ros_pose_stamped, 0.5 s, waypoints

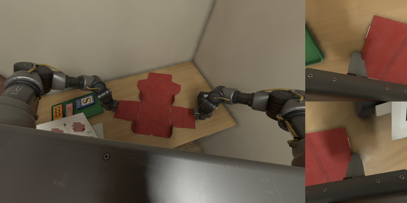R 459 -263 792, 0 0 -100, 3 -100 0, 0. L 441 345 792, 0 0 -100, 3 -100 0, 0. Base. Head 8 60. Camera 116 10 1564, 49 7 -87, 14 -99 0
right_pose: {position: {x: 0.4589, y: -0.2632, z: 0.7922}, orientation: {x: 1.000, y: 0.016, z: 0.000, w: 0.002}}
right_gripper: {position: 0.0000}
left_pose: {position: {x: 0.4412, y: 0.3445, z: 0.7922}, orientation: {x: -1.000, y: -0.017, z: 0.001, w: 0.000}}
left_gripper: {position: 0.0000}
base: {forward: 0.0000, left: 0.0000, turn_left: 0.000}
head: {pan: 0.136, tilt: 1.053}

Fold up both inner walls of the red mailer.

right_pose: {position: {x: 0.4601, y: -0.2570, z: 0.7922}, orientation: {x: 1.000, y: 0.016, z: -0.002, w: 0.000}}
right_gripper: {position: 0.0005}
left_pose: {position: {x: 0.4404, y: 0.3505, z: 0.7922}, orientation: {x: -1.000, y: -0.017, z: 0.002, w: -0.003}}
base: {forward: 0.0000, left: 0.0000, turn_left: 0.001}
